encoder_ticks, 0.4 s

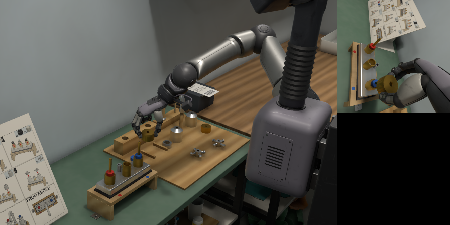R joints 121 47 62 124 -102 -47 47, 447 -20 197, -1 -1 -100, 80 60 -1, 31, tips 12 17 104, 20 61 106, 5 60 105, -8 36 47. Torso joints 771. Base. Camera -210 1127 928, 41 -79 -45, -87 -49 7
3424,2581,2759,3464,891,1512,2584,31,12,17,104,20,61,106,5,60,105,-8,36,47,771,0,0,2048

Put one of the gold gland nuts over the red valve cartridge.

3359,2353,2857,3241,1055,1544,2387,16,14,31,101,20,54,104,5,53,103,-8,36,47,772,0,0,2048
